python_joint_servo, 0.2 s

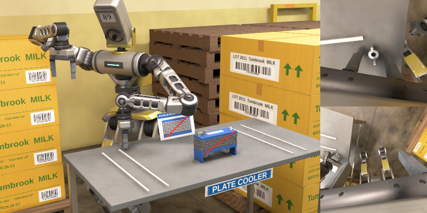R joints 123 25 -94 94 -60 97 -110, 397 -69 328, 0 0 -100, 0 -100 0, 110. L joints 38 54 -55 127 62 -98 12, 327 212 21, 0 0 -100, -75 -66 0, 48. Torso joints 387. Base. Camera 1770 1291 658, -82 -51 -25, -52 85 -2
right.servo_j([2.138, 0.438, -1.641, 1.647, -1.044, 1.701, -1.914])
right.gripper.move(0.110)
left.servo_j([0.665, 0.949, -0.968, 2.209, 1.074, -1.707, 0.215])
left.gripper.move(0.048)
torso.move(0.387)
base.move(0.000, 0.000, 0.000)

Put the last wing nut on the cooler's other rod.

left.servo_j([0.656, 0.948, -0.974, 2.202, 1.061, -1.695, 0.210])
